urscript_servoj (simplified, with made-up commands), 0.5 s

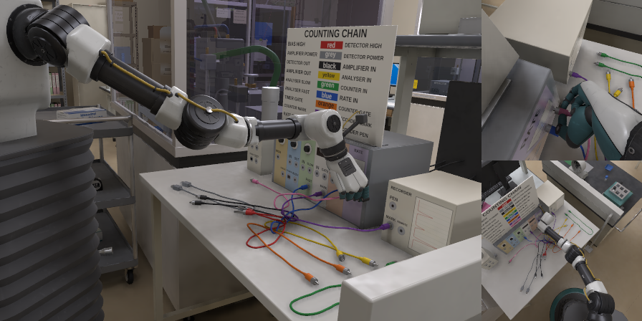R joints 32 49 46 24 -67 110, 444 -737 891, 60 5 -80, -49 -76 -42, 1, tips 15 36 105, 18 58 108, 7 45 62, -10 43 56, -22 42 51. Torso joints 380. Base. Camera -619 -897 1266, 87 41 -27, 43 -90 3
servoj([0.5574, 0.8490, 0.8022, 0.4132, -1.1615, 1.9179])
rq_move(253)
set_thumb([0.015, 0.036, 0.105])
set_index([0.018, 0.058, 0.108])
set_middle([0.007, 0.045, 0.062])
set_ring([-0.010, 0.043, 0.056])
set_little([-0.022, 0.042, 0.051])
set_torso([0.380])
set_base([0.000, 0.000, 0.0000])

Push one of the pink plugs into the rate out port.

servoj([0.6319, 0.8265, 0.7262, 0.3743, -1.1327, 1.8805])
rq_move(255)
set_thumb([0.020, 0.055, 0.094])
set_index([0.023, 0.038, 0.094])
set_middle([0.007, 0.045, 0.063])
set_ring([-0.010, 0.043, 0.055])
set_base([0.000, 0.000, 0.0007])
